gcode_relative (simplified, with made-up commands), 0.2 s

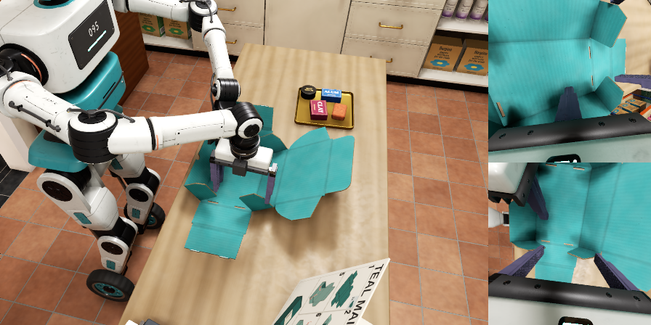R 574 -200 84, -5 4 -100, 100 -5 -5, 128. L 482 -106 15, -2 -45 -89, -4 -89 45, 0. Base. Camera 718 -825 889, -15 66 -73, 98 21 -1

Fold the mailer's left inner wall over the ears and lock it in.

T1 G91 G1 X-29.6 Y1.7 Z13.8 A0.1 B5.9 C0.0 S127.9
